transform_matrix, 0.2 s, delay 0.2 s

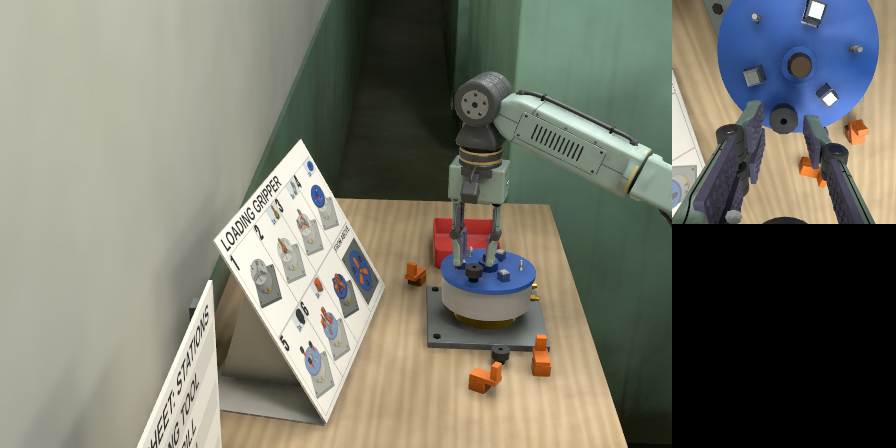R 605 329 1006, -1 0 -100, -100 -6 1, 34. Base. Camera 291 1678 1656, 34 -85 -40, -93 -38 0
matrix: 0.055 -0.998 -0.010 0.605 -0.998 -0.055 0.000 0.329 -0.001 0.010 -1.000 1.006; gripper: 0.034
base: 0.000 0.000 0.000

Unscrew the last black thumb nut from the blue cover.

matrix: 0.047 -0.999 -0.009 0.605 -0.999 -0.047 0.000 0.330 -0.001 0.009 -1.000 0.993
